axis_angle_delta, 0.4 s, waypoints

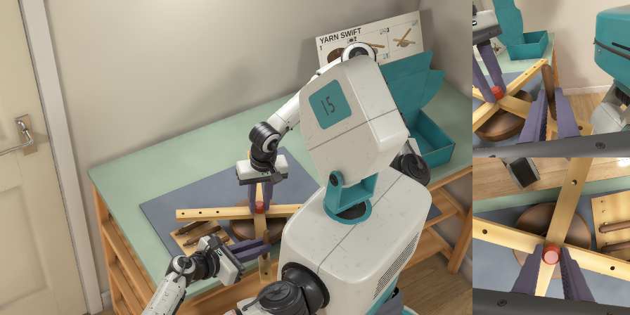R 382 -128 838, 0 0 -100, 61 80 0, 29. L 273 -3 876, -24 -92 -31, -97 25 0, 13. Base. Camera -338 911 2284, 43 -56 -71, -77 -63 3

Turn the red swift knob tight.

right position: 0.0 -0.1 -0.4; rotation: 0.12 0.09 -0.99 1.2; gripper: 0.0
left position: 0.2 -0.1 -1.6; rotation: 0.84 -0.11 0.52 0.5; gripper: 0.0
base: 0.0 0.0 0.0
